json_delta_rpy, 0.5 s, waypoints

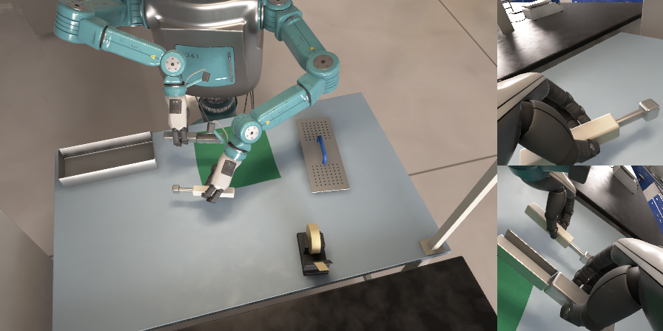R 508 -20 962, -3 2 -100, 100 0 -3, 19, tips 16 30 125, 22 63 125, 4 64 125. L 654 59 901, 0 -50 -87, -100 0 0, 19, tips 15 -28 124, 20 -62 125, 4 -62 125. Base. Camera 1280 227 1935, -57 -4 -82, -6 100 -1

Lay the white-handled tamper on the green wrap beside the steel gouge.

{"right": {"position": {"x": -0.3, "y": 0.2, "z": 0.7}, "rotation": {"roll": 0.0, "pitch": -0.1, "yaw": 0.0}, "grip": 0.04, "thumb": {"thumb_x": 3.0, "thumb_y": 21.1, "thumb_z": -7.1}, "index": {"index_x": -1.1, "index_y": -15.6, "index_z": -5.9}, "middle": {"middle_x": 0.5, "middle_y": -6.9, "middle_z": -2.9}}, "left": {"position": {"x": -0.3, "y": 0.1, "z": 0.8}, "grip": 0.04, "thumb": {"thumb_x": 2.1, "thumb_y": -21.9, "thumb_z": -7.0}, "index": {"index_x": -0.4, "index_y": 13.8, "index_z": -4.8}, "middle": {"middle_x": 0.9, "middle_y": 7.7, "middle_z": -3.0}}, "base": {"forward": -10.6, "left": -27.1, "turn_left": 14.0}}
